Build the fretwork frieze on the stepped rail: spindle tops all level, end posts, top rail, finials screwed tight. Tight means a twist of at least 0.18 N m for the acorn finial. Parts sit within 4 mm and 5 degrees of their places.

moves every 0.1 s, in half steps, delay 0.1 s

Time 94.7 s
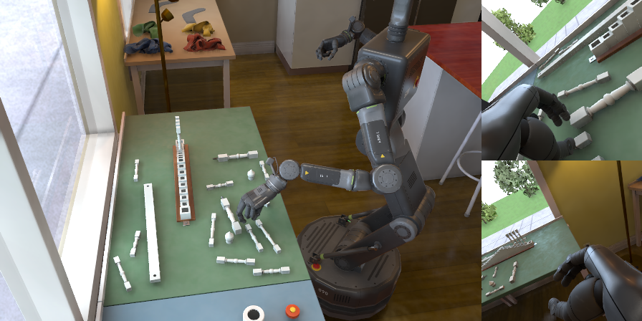C537 R600706730469550419406500535024t515527624i524566625m506566625r490540566l478539559e696711719 L506761516482597486591521536025t515473624i524433626m506434625r490460566l479461559e614719516

hold
L500508503
L500516503
L503528503
L504534505499500498500
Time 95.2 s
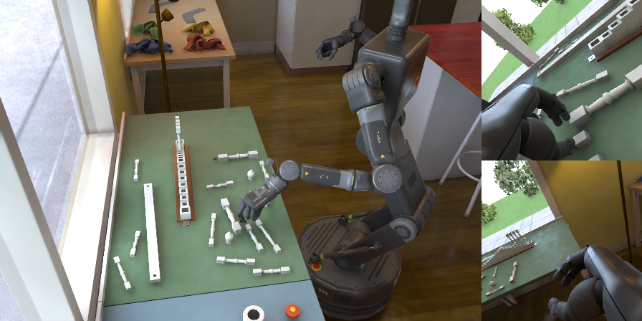C537 R600706730469550419406500535024t515527624i524566625m506566625r490540566l478539559e696711719 L506762516483597486591521536025t515473624i524433626m506434625r490460566l479461559e614719517

L502536506
L500532503
L498526501
L498520501
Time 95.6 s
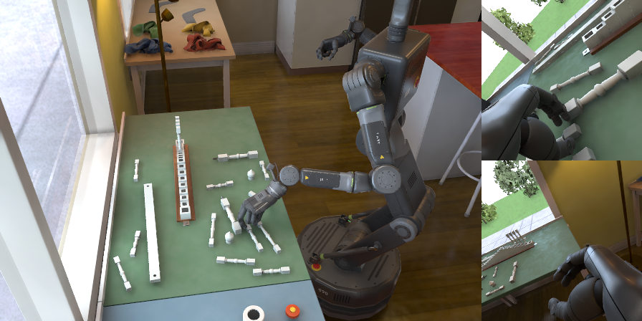C537 R600706730469550419406500535024t515527624i524566625m506566625r490540566l478539559e696711719 L507768517483598486591521536025t515473624i524433626m506434625r490460566l479461559e615722520

L498512501
hold
hold
Lt500496500i500506500m500505500
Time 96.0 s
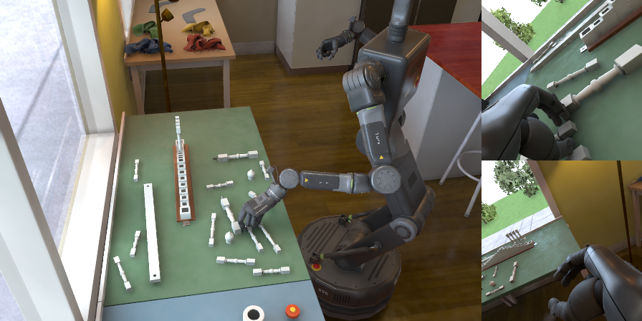C537 R600706730469550419406500535024t515527624i524566625m506566625r490540566l478539559e696711719 L507771517483597486591521536024t515473624i524433626m506434625r490460566l479461559e615723521

hold
Lt500496500i500506500m500505500
Lt500496500i500506500m500505500
Li500506500m500505500
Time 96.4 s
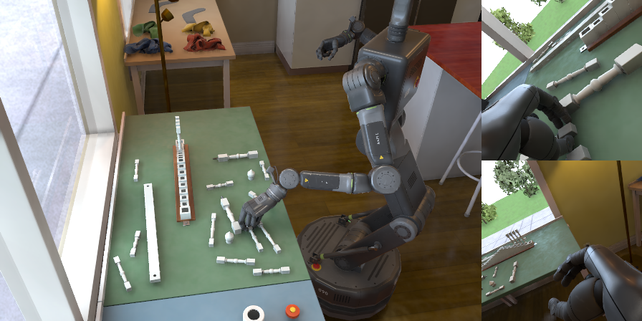C537 R600706730469550419406500535024t515527624i524566625m506566625r490540566l478539559e696711719 L507771517483598486591521536015t515469624i524440626m506439626r490460566l479461559e615723521

Lt501500500i499502499m500501499
Lt501492498i498504498m500504498r500500499l500499500
Lt502484495i498507497m499507497r500500497l501499498
Lt502478492i498510496m499509496
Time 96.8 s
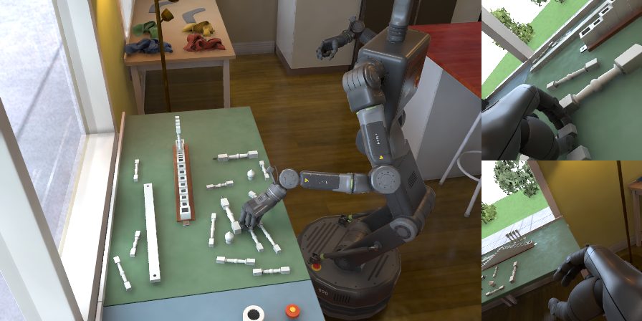C537 R600706730469550419406500535024t515527624i524566625m506566625r490540566l478539559e696711719 L507771517483598486591521536012t515468624i523442625m507441625r490460566l478461559e615723521

Lr500500497l501499497
L497492500i498511496m500510496r500500497
L497480500r500500497l500500498
L493454504r500500497l500500498e493482480
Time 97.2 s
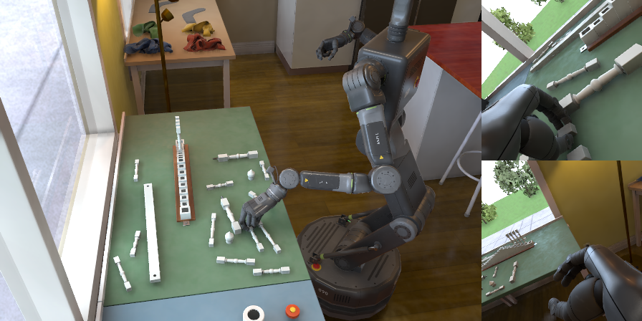C537 R600706730469550419406500535024t515527624i524566625m506566625r490540566l478539559e696711719 L507771517483598486591521536010t515467624i523442625m507441625r490460562l479460555e615723521

L486426509503500500500e485476470
L474408522507500502500m499510495r500499497l500499498e470478468
L461406544513500502500e452488478
L448408560515502503500
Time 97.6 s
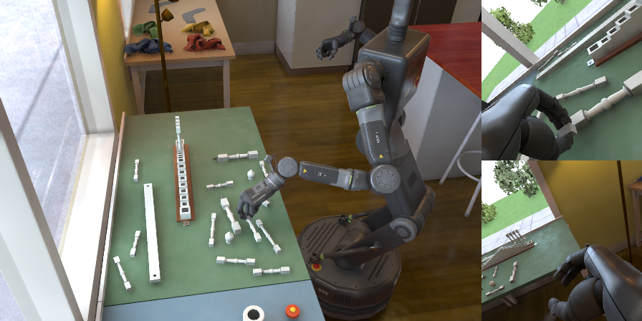C537 R600707730469550419406500535024t515527624i524566625m506566625r490540566l478539559e696711719 L504757519482598488591521536010t515467624i523442625m507442625r490459558l479459553e612719516

L442410567517502504500r500499498l500499498
L440412569519502504500
L443412569519502504500
L443412569519502504500r499498499e409490498
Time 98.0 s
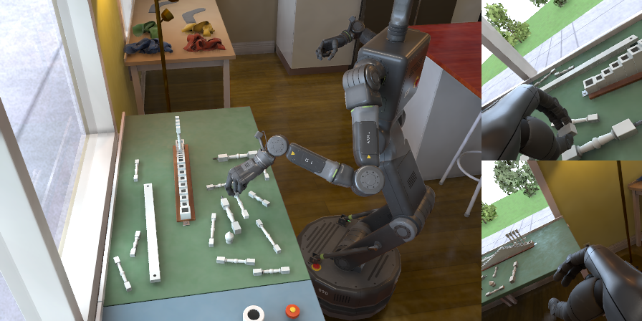C537 R599706730469550419406500535024t515527624i524566625m506566625r490540566l478539559e696711719 L493741532479598500591519538010t515467624i523442625m507442625r490458556l478458551e599719514

L442414570518502506500
L442418570519504504500
L439420573522504505500
L437426574526504506500
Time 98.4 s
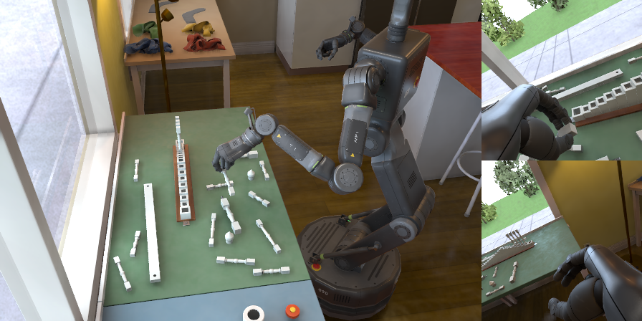C537 R600706730469550419406500535024t515527624i524566625m506566625r490540566l478539559e696711719 L483725545476596512591517538010t515467624i523442625m507442625r490457556l478458551e582717515

L434438577533504508500
L437454574537504510500
L440468569539504512500e456508535
L447484561540504510500
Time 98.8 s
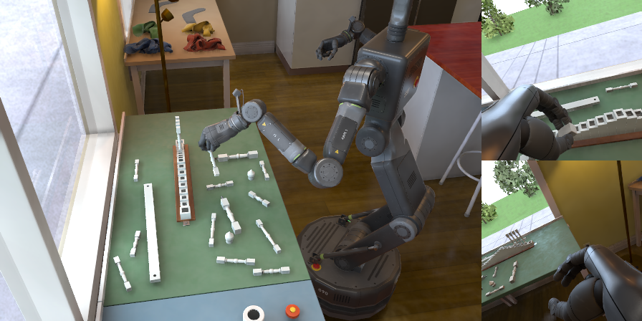C537 R599706730470550419406500535024t515527624i524566625m506566625r490540566l478539559e696711719 L470714560472590533591514539010t515467624i523442625m507442625r490457556l478458551e566715520

L453498553540504510500
L456508550542504512500
L459514550542504512500
L458516549542504512500
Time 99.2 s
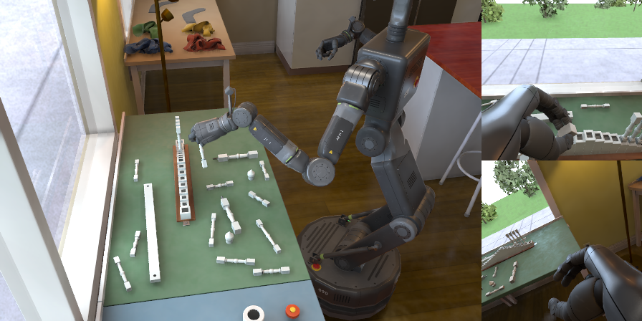C537 R599706730470550419406500535024t515527624i524566625m506566625r490540566l478539559e696711719 L461713571467577555591510540010t515467624i523442625m507442625r490457556l478458551e562719527

L459516548542504512500
L459516548542504512500
L459516548542504512500
L458516549542504512500
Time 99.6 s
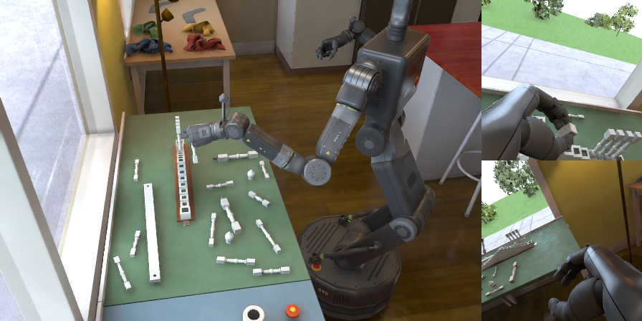C537 R599706730470550419406500535024t515527624i524566625m506566625r490540566l478539559e696711719 L453716581464556574592506539010t515467624i523442625m507442625r490457556l478458551e562725537

L458516549540504510500
L457518552542504509500t501480493i499510497
L457518552542506509500
L459526553540504510500
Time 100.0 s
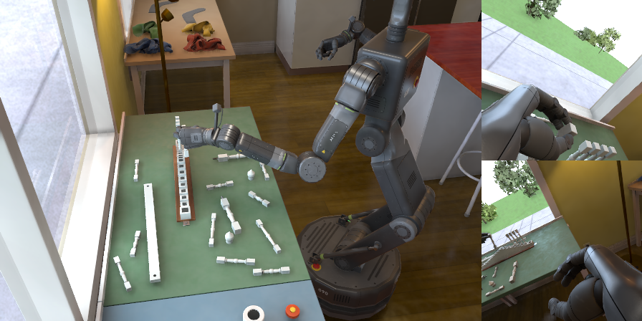C537 R599706730470550419406500535024t515527624i524566625m506566625r490540566l478539559e696711719 L445718591464532587593502538010t515467624i524443626m507442625r490457556l478458551e560729546

L464538557536504512500
L474544553529502510500
L485538541519502504500
L495526525510500502500
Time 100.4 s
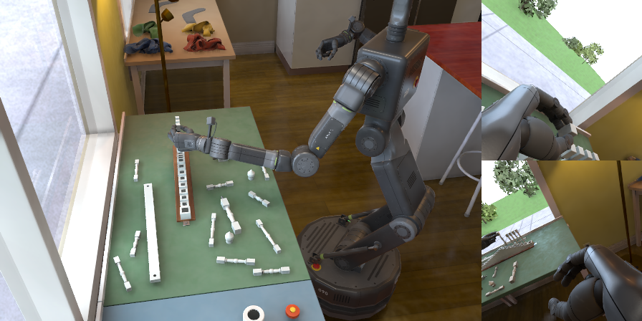C537 R599707730470550419406500535024t515527624i524566625m506566625r490540566l478539559e696711719 L439724601465510593594500535010t515467624i524443626m507442625r490457556l478458551e556729555

L499512511
hold
hold
hold
hold
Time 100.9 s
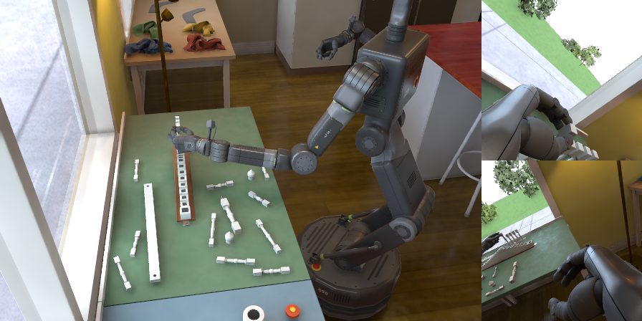C537 R599707730470550419406500535024t515527624i524566625m506566625r490540566l478539559e696711719 L439726603465507593593500536010t515467624i524443626m507442625r490457556l478458551e556730560

hold
L500498497
hold
hold
Lt502479493
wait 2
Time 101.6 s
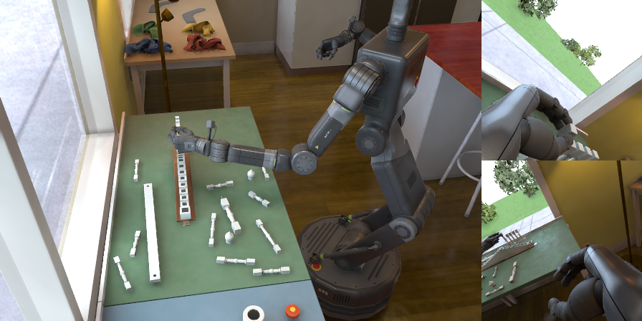C537 R599707730470550419406500535024t515527624i524566625m506566625r490540566l478539559e696711719 L439726603465507593593500535010t515467624i524443626m507442625r490457556l478458551e556730560

L500504500503504497500
L498508501503506495500
L497512503505510493500
L495512504504510492500
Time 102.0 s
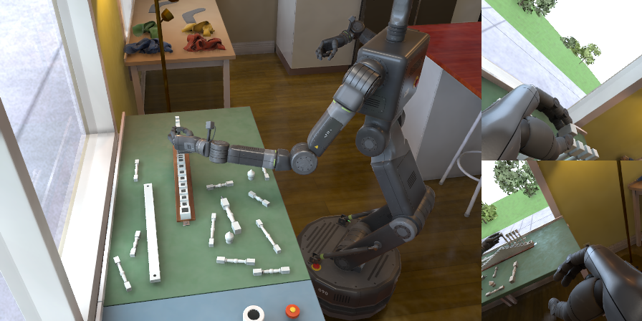C537 R599707730470550419406500535024t515527624i524566625m506566625r490540566l478539559e696711719 L439727603467507594594498534010t515467624i524443626m507442625r490457556l478458551e555730560

L497512503
L498512501
L500512500
L500510500
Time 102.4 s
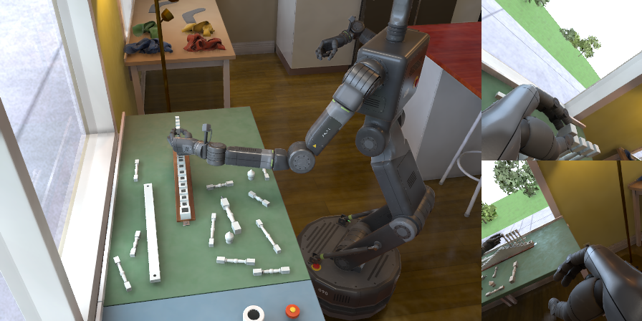C537 R599707730470550419406500535024t515527624i524566625m506566625r490540566l478539559e696711719 L438729604471506596595494529010t515467624i524443626m507442625r490457556l478458551e553729560

hold
hold
hold
L500506500t504469486i497514494m498514493r500500501
L500510500t505461479i496518491m498518490
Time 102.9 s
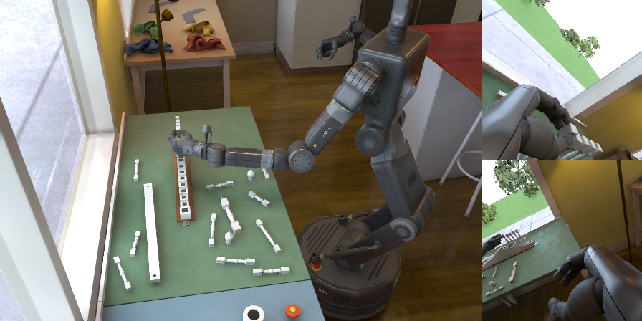C537 R599707730470550419406500535024t515527624i524566625m506566625r490540566l478539559e696711719 L438730604471506595595494529010t515467624i524443626m507442625r490457556l478458551e553729561

L500516500500502500500t506461479i496519491
L500522500t505460479i495520491m499520490r500500499
L500526500i492519492m497520489
L500526500i489517493m498518490
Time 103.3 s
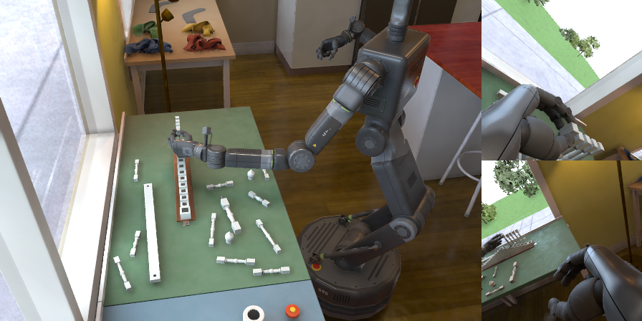C537 R600707730469550419406500535024t515527624i524566625m506566625r490540566l478539559e696711719 L438732604472506596596495529009t518467624i531444625m507443625r490457556l478458551e553729562

L500526500i491521491m502515492
L501526502t499463480i496525489m501516492
Li498526488m497517491
hold
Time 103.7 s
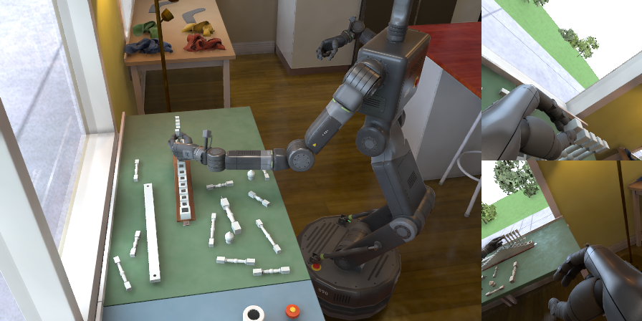C537 R600707730469550419406500535024t515527624i524566625m506566625r490540566l478539559e696711719 L438735603471505596596495529007t522464624i520441626m508444625r490457556l478458551e552729563

Lt495463480i496525488
L500508503i493523489
hold
L500506503
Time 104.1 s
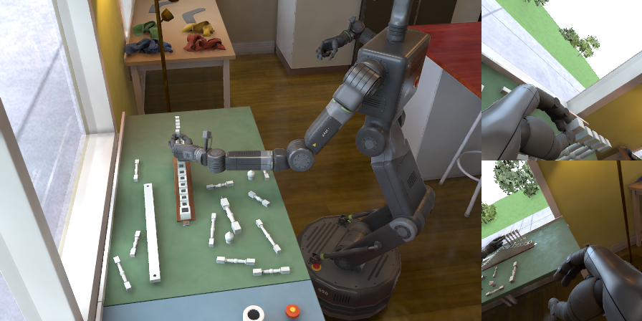C537 R600707730469550419406500535024t515527624i524566625m506566625r490540566l478539559e696711719 L438736603472506596596495529007t519465624i526441626m510444624r490457556l478458551e553729563

L503510503t497464480i492521490m495515492
L503514503
L503518503t497464481m498514493
L504520505i493520491m503513494
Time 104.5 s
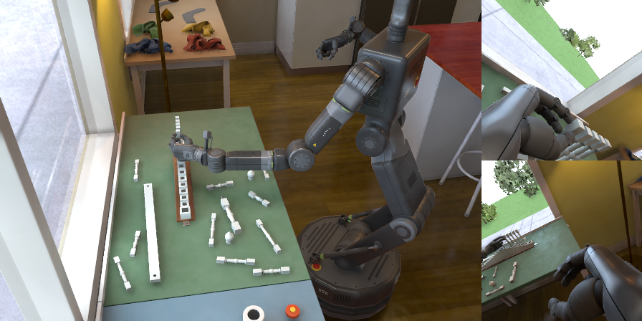C537 R600706730469550419406500535024t515527624i524566625m506566625r490540566l478539559e696711719 L438736603471506596596495529007t518466624i527442626m502445624r490457556l478458551e553729563

hold
hold
hold
Lt504482490i494511495m501513492
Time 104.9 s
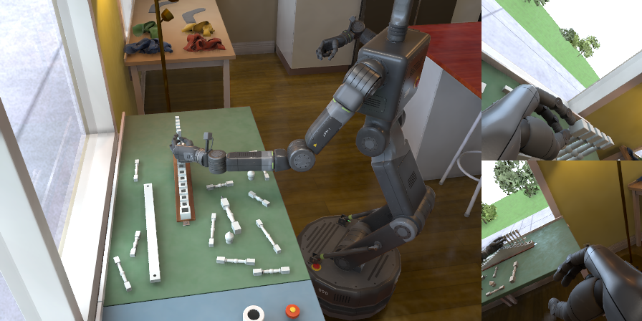C537 R600707730469550419406500535024t515527624i524566625m506566625r490540566l478539559e696711719 L439738603471506596596495529000t515448617i526452623m504449623r490457556l478458551e553729564

Lt503497500i495508497m501508496
L503496500t502501502i495506498m501505498
L502492499t501502502i496505498m500503499
L500492497t500509505i498501499m500497501r500501502l500501501
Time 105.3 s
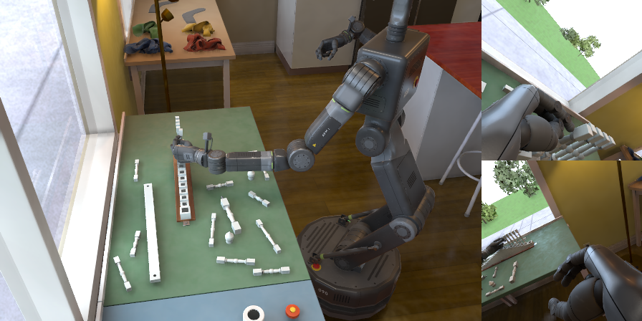C537 R599707730470550419406500535024t515527624i524566625m506566625r490540566l478539559e696711719 L438738604471507596596495529000t517438613i524453623m505455620r490457556l478458551e553729563

Lt499524509i500491501m501486504r500501503l501502505
Lt499533511i500483502m501481505r500502508l500501506
Lt498535512i502483502m500480505r500501505l501501507
Lt498535513i503481503m500481505
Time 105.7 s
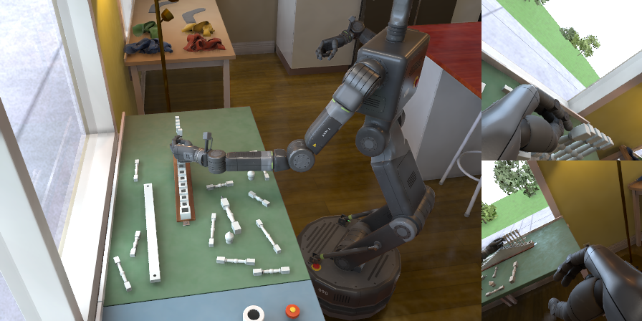C537 R599707730470550419406500535024t515527624i524566625m506566625r490540566l478539559e696711719 L439737603472506596596494529000t516439612i523451622m505451620r490459560l478460555e553729563

Lt498535512r500500502l501501503
Lt499522506i500491502m501494502
Lt500507501r500500502
Lt501502500
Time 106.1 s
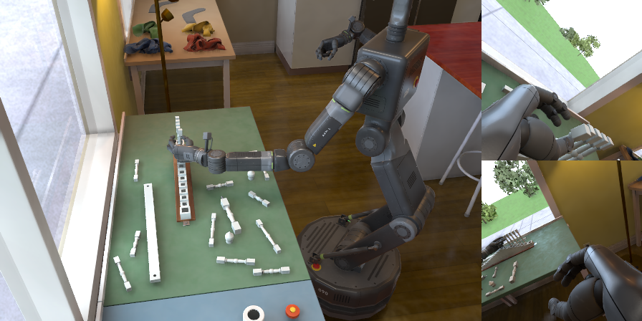C537 R599707730470550419406500535024t515527624i524566625m506566625r490540566l478539559e696711719 L439737603472506596596494529025t514472625i526433625m505433625r490459564l479461560e553729563

L502496499t501500500r500501501
L502490490i500501500
L505482478t501499500i499501500m501500500
L513470460496500498500
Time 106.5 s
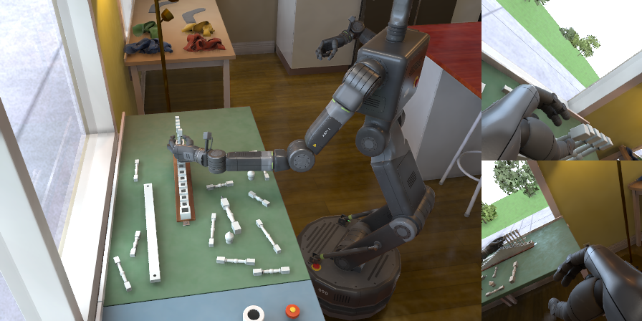C537 R599707730470550419406500535024t515527624i524566625m506566625r490540566l478539559e696711719 L439737603472506596596494529026t514474625i525433625m506433625r490460566l479461560e553729563

L527464454490502498500
L551476467478502495500
L573494493468504493500t500502500i500498500m500498500
L584508513461504494500t500504500i500496500m500496500
